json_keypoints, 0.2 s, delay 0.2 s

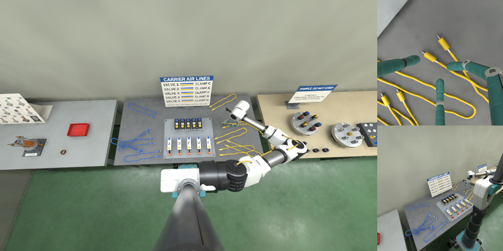R 446 -382 68, -1 3 -100, 28 -96 -3, 45, tips 0 -47 199, 17 10 200, -17 10 200. Base. Head -2 69. Camera 31 -13 1137, 36 -1 -93, -4 -100 -1
{"arm": {"points": [447.7, -385.7, 187.7, 436.8, -350.9, 68.9, 455.3, -413.4, 66.7], "thumb": [0.0, -46.6, 199.3], "index": [17.5, 10.2, 199.5], "middle": [-17.5, 10.2, 199.6]}, "base": [0.0, 0.0, 0.000], "head": [-0.037, 1.200]}

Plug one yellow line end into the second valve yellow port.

{"arm": {"points": [446.5, -385.8, 151.7, 436.2, -350.8, 32.8, 455.0, -413.9, 30.8], "thumb": [0.0, -46.7, 199.2], "index": [17.5, 10.3, 199.5], "middle": [-17.5, 10.3, 199.5]}, "base": [0.0, -0.2, 0.000]}
